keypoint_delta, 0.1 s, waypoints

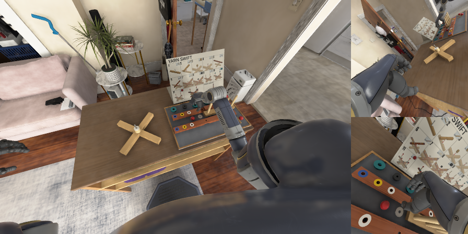R 132 590 481, 0 100 -1, -33 1 94, 43, tips 15 18 124, 21 75 125, 4 76 125, -12 77 122, -27 78 109. L -559 425 107, 21 91 35, -48 41 -78, 56, tips 15 -11 125, 21 -82 126, 4 -82 125, -13 -83 122, -27 -84 109. Base. Head -19 56. Camera 670, 0 83 56, 100 0 0

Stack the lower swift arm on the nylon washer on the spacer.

R501506500502499497500499506t500500500i500499500r500500500l500500500 L500500500498503496502500503t500500500i500500500r500500500l500500500 B500500500 E505496
